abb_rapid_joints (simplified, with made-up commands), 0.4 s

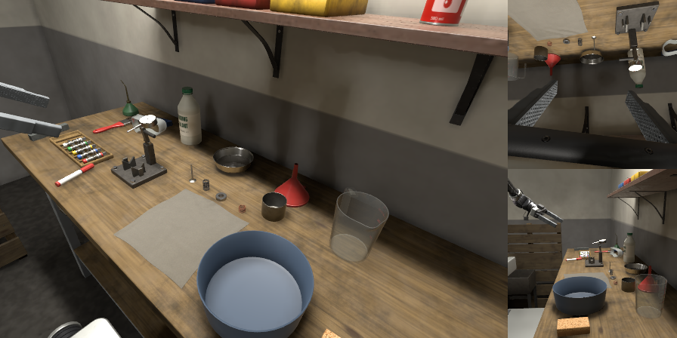R joints -73 -3 1 130 -69 65 -49, 339 278 328, 85 -10 -51, 21 96 16, 118. Torso joints 260. Camera 185 -403 573, 66 52 -54, 64 -77 5
MoveAbsJ [-73.3,-2.7,0.9,130.4,-69.2,65.3,-48.7], v10, fine, tool0;
g_MoveTo 118.0;
Set_torso [259.7];

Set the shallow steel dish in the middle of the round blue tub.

MoveAbsJ [-65.3,2.1,-5.9,127.1,-69.0,55.0,-37.7], v200, fine, tool0;
g_MoveTo 106.0;
